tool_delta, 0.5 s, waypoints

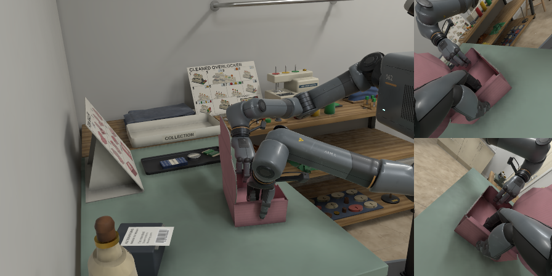R 105 541 1111, -7 100 -1, 10 0 -99, 5, tips 18 36 122, 24 57 123, 6 57 122, -14 44 57. L 122 542 893, -11 99 -3, 3 -3 -100, 3, tips 19 -37 122, 24 -57 123, 6 -56 121, -14 -43 56. Base. Camera 581, -2 33 94, 100 5 0

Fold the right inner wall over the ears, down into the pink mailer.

R501497499482495502495t503527489i499487496m500489496r500499500 L499503508500501499497t503480492i499513495m500509495r500501501 B500500500
